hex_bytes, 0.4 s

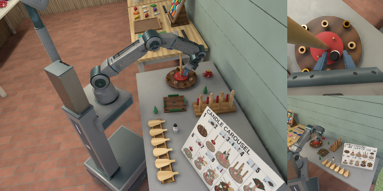R 176 961 1245, -35 90 27, 61 0 80, 42. Base. Camera 1027, -10 67 73, 99 14 0

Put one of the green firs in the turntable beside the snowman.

7DD7DC68F7B78058969E4800800800
